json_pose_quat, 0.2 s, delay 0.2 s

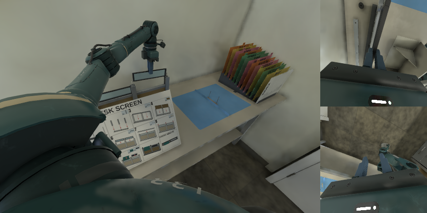R 276 -371 290, 0 0 -100, -96 -28 0, 34. L 538 517 271, -6 3 -100, -37 -93 0, 8. Base. Head 41 42. Camera 92 55 570, 56 49 -67, 66 -76 0
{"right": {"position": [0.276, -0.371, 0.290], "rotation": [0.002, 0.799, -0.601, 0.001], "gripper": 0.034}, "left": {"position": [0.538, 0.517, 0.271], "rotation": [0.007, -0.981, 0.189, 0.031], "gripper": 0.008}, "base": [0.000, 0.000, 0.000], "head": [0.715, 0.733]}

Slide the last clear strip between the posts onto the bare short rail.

{"left": {"position": [0.537, 0.518, 0.262], "gripper": 0.005}}
